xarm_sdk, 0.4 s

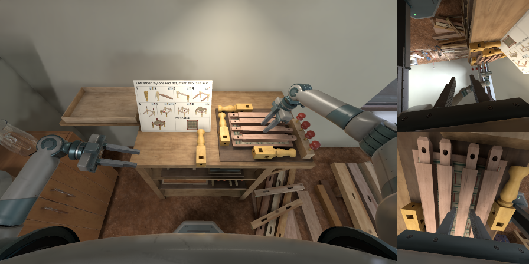R 666 -372 84, 0 26 -97, -100 3 0, 42. L 397 243 239, 1 -94 -34, 100 1 0, 44. Base. Head 0 54. Camera 128 0 791, 58 0 -81, 0 -100 0
right.set_servo_cartesian([666.1, -371.6, 84.2, 179.8, 15.0, -91.7])
right.set_gripper_position(278)
left.set_servo_cartesian([396.9, 242.6, 238.7, -179.8, 70.0, 90.5])
left.set_gripper_position(289)
base.move(0.0, 0.0, 0.0)
head.move(0.1, 54.4)

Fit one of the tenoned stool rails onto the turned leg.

right.set_servo_cartesian([666.0, -365.5, 58.9, 179.9, 14.8, -91.7])
left.set_servo_cartesian([396.8, 242.7, 238.8, -180.0, 70.1, 90.3])
base.move(-0.1, 0.1, 0.0)
